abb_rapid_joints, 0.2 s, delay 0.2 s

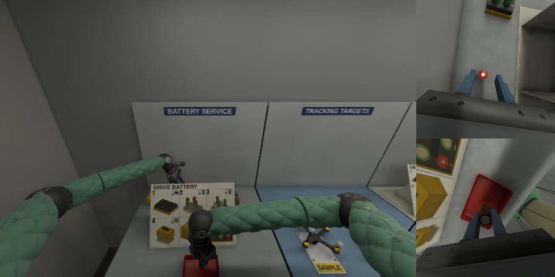R joints 72 22 -99 120 -114 85 143, 512 83 103, 0 0 -100, -67 -74 0, 25. L joints 66 44 -77 75 100 -67 -64, 912 276 107, 1 -47 -88, -100 -4 0, 43. Torso joints 844. Base. Camera 159 15 788, 91 11 -41, 12 -99 0
T_ROB_R: MoveAbsJ [71.6,22.3,-99.5,120.3,-113.7,84.8,142.7], vmax, fine, tool0;
T_ROB_R: g_MoveTo 24.7;
T_ROB_L: MoveAbsJ [66.2,43.6,-77.5,74.7,99.9,-67.3,-64.5], vmax, fine, tool0;
T_ROB_L: g_MoveTo 43.2;
Set_torso [844.4];
Set_base [0.0,0.0,0.0];

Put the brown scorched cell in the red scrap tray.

T_ROB_R: MoveAbsJ [69.6,22.2,-100.8,118.6,-116.2,83.4,141.9], vmax, fine, tool0;
T_ROB_R: g_MoveTo 0.0;
T_ROB_L: MoveAbsJ [64.3,42.0,-77.4,72.2,98.6,-65.5,-65.6], vmax, fine, tool0;
Set_base [0.2,0.2,0.0];
